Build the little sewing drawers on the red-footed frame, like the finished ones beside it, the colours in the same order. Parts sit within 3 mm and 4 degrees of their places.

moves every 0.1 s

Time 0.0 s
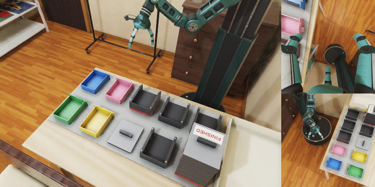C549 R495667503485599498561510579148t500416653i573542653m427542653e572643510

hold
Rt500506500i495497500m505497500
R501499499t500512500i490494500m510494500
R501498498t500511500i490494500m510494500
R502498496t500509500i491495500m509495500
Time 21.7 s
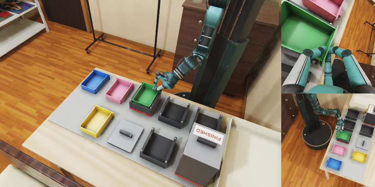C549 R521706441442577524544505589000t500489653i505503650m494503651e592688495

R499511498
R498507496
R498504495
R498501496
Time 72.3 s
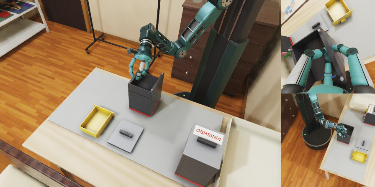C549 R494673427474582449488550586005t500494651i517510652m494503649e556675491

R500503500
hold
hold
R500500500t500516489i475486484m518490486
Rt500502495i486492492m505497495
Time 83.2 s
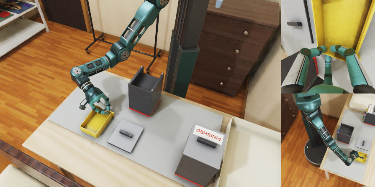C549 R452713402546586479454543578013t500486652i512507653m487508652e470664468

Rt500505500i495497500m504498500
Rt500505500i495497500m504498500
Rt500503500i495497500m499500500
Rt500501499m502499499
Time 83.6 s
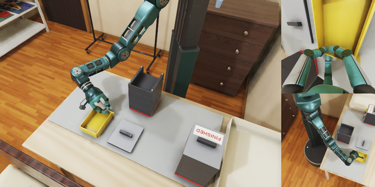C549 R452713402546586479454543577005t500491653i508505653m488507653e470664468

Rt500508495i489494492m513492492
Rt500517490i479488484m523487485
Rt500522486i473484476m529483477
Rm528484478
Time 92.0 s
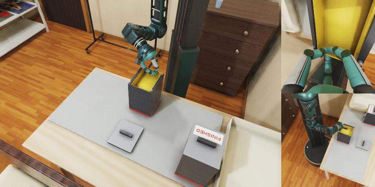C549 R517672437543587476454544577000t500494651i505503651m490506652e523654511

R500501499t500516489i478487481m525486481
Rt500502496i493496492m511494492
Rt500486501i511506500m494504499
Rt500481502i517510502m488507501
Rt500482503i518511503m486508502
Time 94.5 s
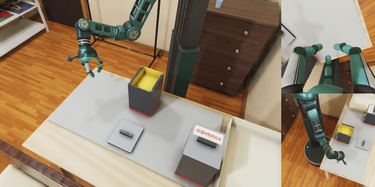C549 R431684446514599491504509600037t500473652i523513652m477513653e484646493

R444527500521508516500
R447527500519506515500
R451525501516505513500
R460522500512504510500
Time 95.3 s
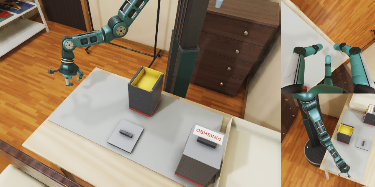C549 R401700447491597523517478596036t500473652i523513652m477513653e468633480

R499504499
hold
R500501500
hold
hold
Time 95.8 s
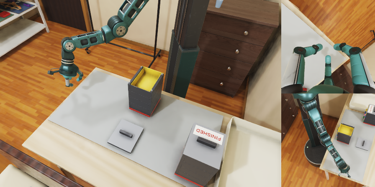C549 R401701447491597524517478596036t500473652i523513652m477513653e468633480

hold
B500500506
B500500517
B500500530
R501500499 B501500542
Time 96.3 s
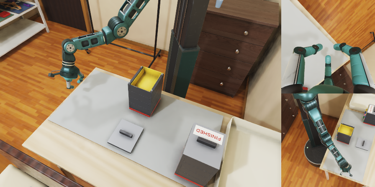C549 R403701441489597523513478597036t500473652i523513652m477513653e469633477

R501500498 B501500552
B501500561
B501500567
R501500499 B501500573
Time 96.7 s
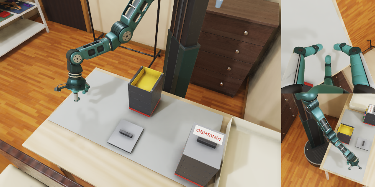C549 R415701421486597522498478598036t500473652i523513652m477513653e475633465

B501500577
B501500579
B501500580
B501500578
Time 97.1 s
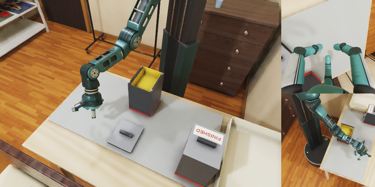C549 R438701395482597518476478595036t500473652i523513652m477513653e487633451

B501500573
B501500567
B501500560
B501500551
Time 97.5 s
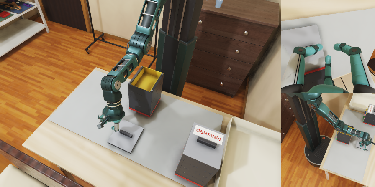C549 R466701375478597513455478586036t500473652i523513652m477513653e499633442

R499500501 B501500540
B501500528
B500500516
R498500501
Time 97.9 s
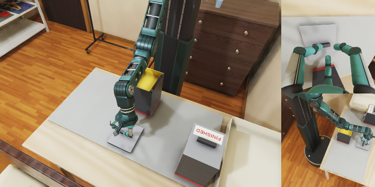C549 R478701369477597511447478582036t500473652i523513652m477513653e505633439

hold
hold
hold
hold
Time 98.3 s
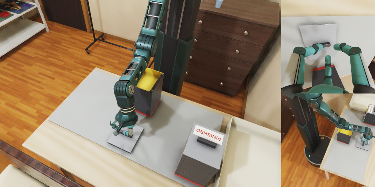C549 R478701369477597511447478582036t500473652i523513652m477513653e505633439

hold
R503505499
R506510498500499500500
R507514497500498500500
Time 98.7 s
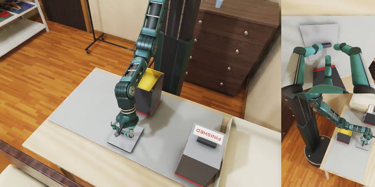C549 R479703369477597511447478582036t500473652i523513652m477513653e505633438

R506516498
R504517498
R502516499
R500514500
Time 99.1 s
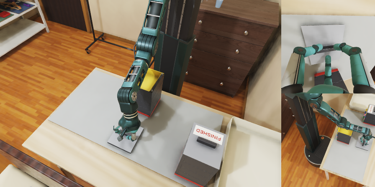C549 R481710368477597511446478581036t500473652i523513652m477513653e505630436

R500514501
R499510500
R500506499
hold
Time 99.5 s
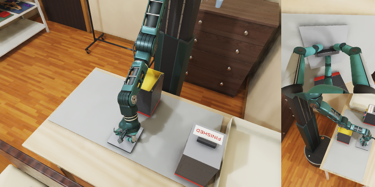C549 R481714368477597511446478581036t500474652i523513652m477513653e504628433

Rt500499501
hold
hold
R500501501t500503501i496498500m505497500
Rt500504501
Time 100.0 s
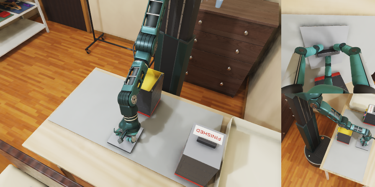C549 R481714368477597510446478581032t500477652i522512652m479512653e504628433

Rt500504500i496498500m505497500
Rt500505500i496498500m500500499
Rt500505500i496498500
Ri496498500
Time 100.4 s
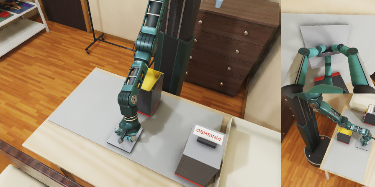C549 R481714368477597511446478581023t500483652i517510652m481511652e504628433

Rt500505500i496498500
Rt500505500i496498500
Rt500505500i496498500
Rt500499500i496498500
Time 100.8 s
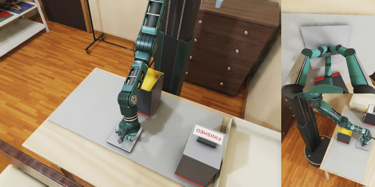C549 R481714368477597511446478581017t500488653i513508652m480512652e504628433

Rt500499500i496498500
Ri496497500
Ri495497500
Ri495497500
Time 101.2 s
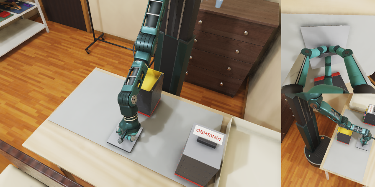C549 R481714368477597511446478581015t500487653i509505653m480512652e504628433

Ri494497499m499500500
Rt500505498i493496496m506497498
Rt500514493i483490488m517490492
Rt500521488i475486479m527484484
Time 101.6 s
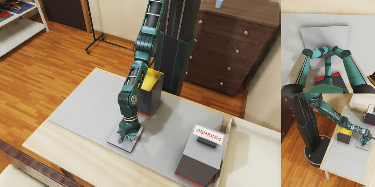C549 R481714368477597511446478581008t500492650i505503652m481511652e504628433

Rt500519488i474485477m528484482
Rm528484482
R500498500t500518489
R500495500
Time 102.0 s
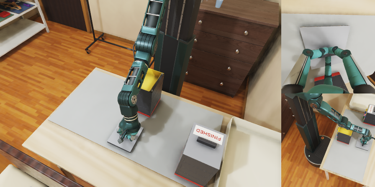C549 R481714368477597511446478581006t500493650i505503651m481511651e504628433

R500490500
R499484500
R497473500
R493458500
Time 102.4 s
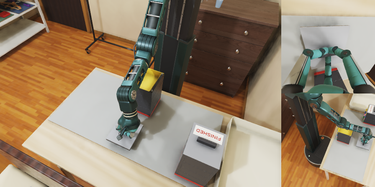C549 R480705368477597510446478581006t500493650i505503651m481511651e505631437

R488446501501501500500
R484439501
R483436501501502500500
R482435501
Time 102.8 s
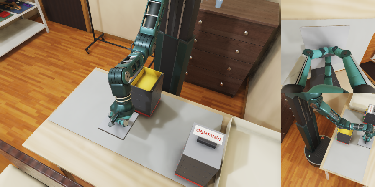C549 R475683368477597511447478582006t500493650i505503651m481511651e503631437

R482437500500502500500
R483441500
R486450500501501500500
R490464500501501500500
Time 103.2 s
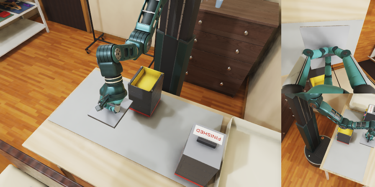C549 R468658368477597511448478583006t500493650i505503651m481511651e497624432

R494479500
R497489500
R499495500
hold
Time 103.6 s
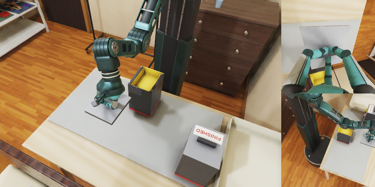C549 R466652369477597512449478583006t500493650i505503651m481511651e495621430

hold
hold
B494500501
B483500502
B469500504
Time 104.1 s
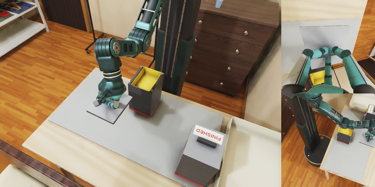C549 R467653370478597512449477583006t500493650i505503651m481511651e497621433

R503496504 B458500505
B449500507
B442500507
B437499508
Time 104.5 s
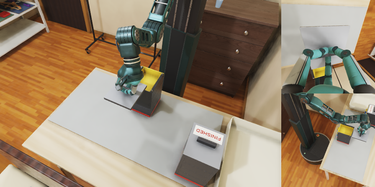C549 R485652389477597512447478582006t500493650i505503651m481511651e511620448

B434499508
B434499507
B438500506
B443500506
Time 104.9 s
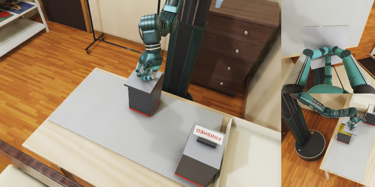C549 R502652407477597511446478581006t500493650i505503651m481511651e529620470

B451500506
B460500506
B472500504
B484500502
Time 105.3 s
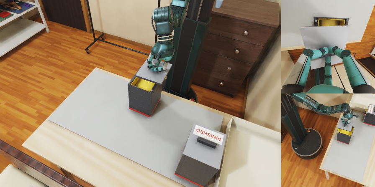C549 R516651422476597510444478580006t500493650i505503651m481511651e541621484

hold
hold
hold
hold
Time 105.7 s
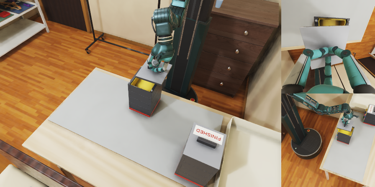C549 R515652421477597511444478580006t500493650i505503651m481511651e541620485

hold
hold
R496499501
R489501500501501500500
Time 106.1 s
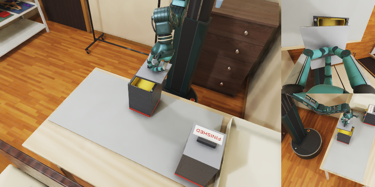C549 R515652422476597511444478580006t500493650i505503651m481511651e541620485

R481502498501502500500
R477503496501502501500
R482505497500502501500
R491507498
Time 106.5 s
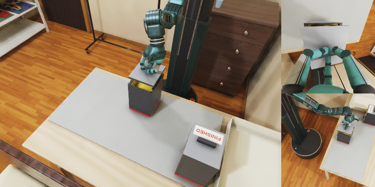C549 R506654420476596513447476581006t500493650i505503651m481511651e537617484

R497506499
R499504499
R500502500
hold
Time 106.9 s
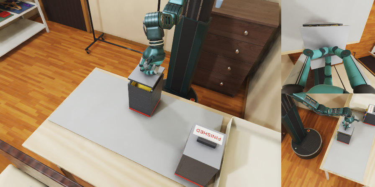C549 R506656420476596512447476582006t500493650i505503651m481511651e537617484

hold
hold
R500504499
R500509498500500499500
R500510499
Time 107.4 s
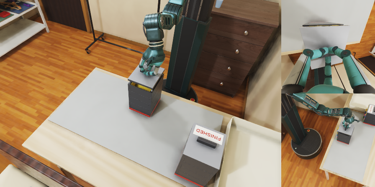C549 R506657420477596512447477582006t500493650i505503651m481511651e537617484

R499506500
R500504500
R500504500
R501504501
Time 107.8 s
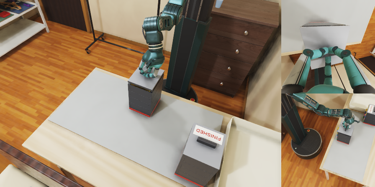C549 R506660420477597512447477582006t500493650i505503651m481511651e537618484

R501505501
R500505500
R500505501
R500503501
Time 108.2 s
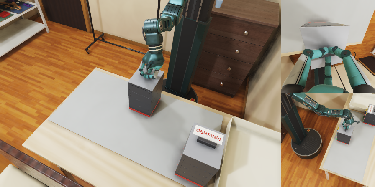C549 R506662420477597512447477581006t500493650i505503651m481511651e537618485

hold
hold
R500500500t500513491i479488482m524486485
R500499500t500494499i499499495m508495495
Rt500477502i523513501m489507500
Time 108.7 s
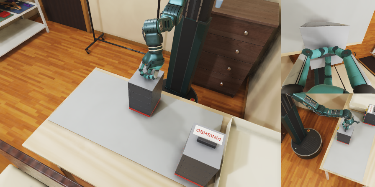C549 R506662420477597513447477581010t500490649i506504650m481511651e537618485

Rt500465503i532518502m481511501
Rt500468503i534520502m479512502
R500500500t500477501i518511500m488507501
R501496500t500483501i506503500m496502500
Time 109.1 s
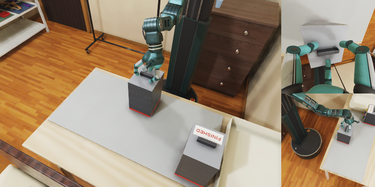C549 R506661420477597512447477582068t500461651i538522652m462522653e537618485

R502489499t500487501
R506478500t500496501
R513470503t500504500
R530472509t500506500
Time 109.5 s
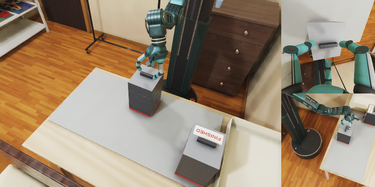C549 R510651421477597512447477582073t500453652i538522653m462522652e538618484

R546479514t500505500
R553488515
R551494513
R538499509
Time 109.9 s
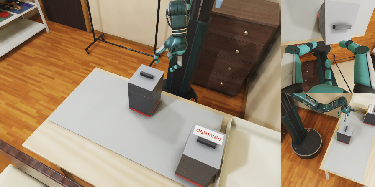C549 R531646427477597512447477582071t500456652i538522653m462522652e548625486

R523500506
R510500503
hold
hold
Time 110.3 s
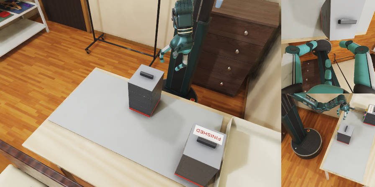C549 R535647428477597512447477582071t500456652i538522653m462522652e552627487

hold
hold
hold
hold
hold
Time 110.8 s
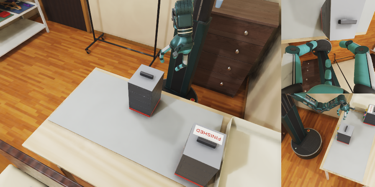C549 R535647428477596512447477582071t500456652i538522653m462522652e552626487

hold
hold
hold
hold
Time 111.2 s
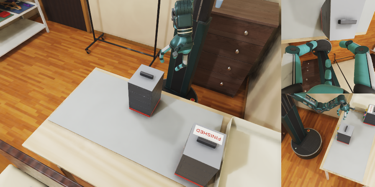C549 R535647428477597512447477582071t500456652i538522653m462522652e552626487

hold
hold
hold
hold
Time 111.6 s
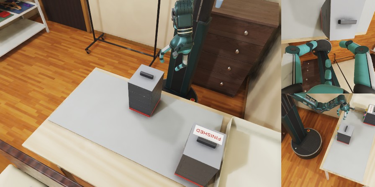C549 R535647428477597512447477582071t500456652i538522653m462522652e552626487

done
